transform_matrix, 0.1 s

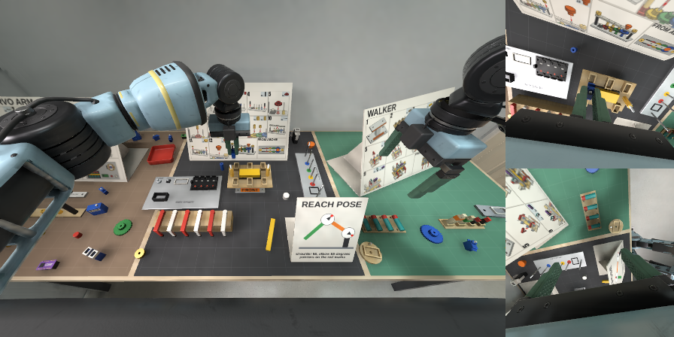R 435 -331 1021, 0 0 -100, -100 -1 0, 110. L 594 63 934, 0 0 -100, 6 -100 0, 11. Base. Head 0 49. Camera 191 -1 1309, 66 0 -76, 0 -100 0
right matrix: 0.008 -1.000 0.004 0.435 -1.000 -0.008 -0.003 -0.331 0.003 -0.004 -1.000 1.021; gripper: 0.110
left matrix: 0.998 0.055 -0.001 0.594 0.055 -0.998 -0.001 0.063 -0.001 0.001 -1.000 0.934; gripper: 0.011
base: 0.000 0.000 0.000
head: -0.002 0.856

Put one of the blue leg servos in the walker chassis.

right matrix: 0.008 -1.000 0.005 0.435 -1.000 -0.008 -0.003 -0.330 0.003 -0.005 -1.000 1.021
left matrix: 1.000 0.021 -0.001 0.596 0.021 -1.000 -0.001 0.057 -0.001 0.001 -1.000 0.908; gripper: 0.000
